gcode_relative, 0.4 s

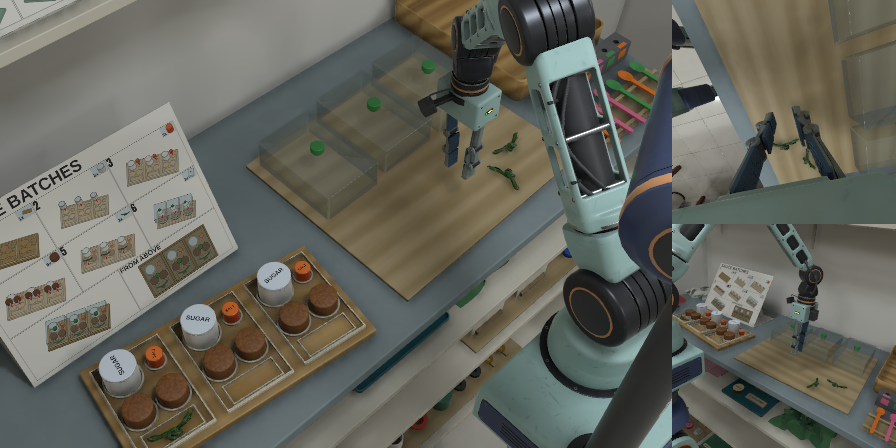R 452 -200 106, -5 1 -100, 100 -2 -5, 31. Base. Camera -168 673 1251, 46 -42 -79, -67 -74 0

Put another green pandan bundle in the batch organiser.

G91 G1 X5.0 Y-95.9 Z-7.3 A0.3 B-1.1 C0.5 S31.2
